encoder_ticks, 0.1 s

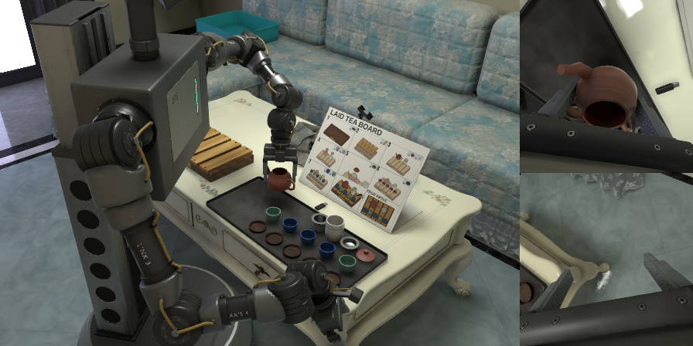R joints 19 16 -17 95 -60 -67 74, 559 -188 547, 47 14 -87, 13 -99 -9, 110. L joints 28 76 -65 119 -55 -19 37, 294 415 551, 2 -20 -98, 99 12 0, 86. Torso joints 545. Base. Camera 521 -1008 1505, -17 82 -54, 98 20 0
2263,2226,1859,3129,1363,1285,2894,110,2364,2913,1313,3399,1418,1835,2465,86,545,0,0,2048

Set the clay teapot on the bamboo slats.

2263,2226,1859,3129,1363,1285,2894,110,2281,3015,1288,3409,1551,1873,2378,80,545,0,0,2048
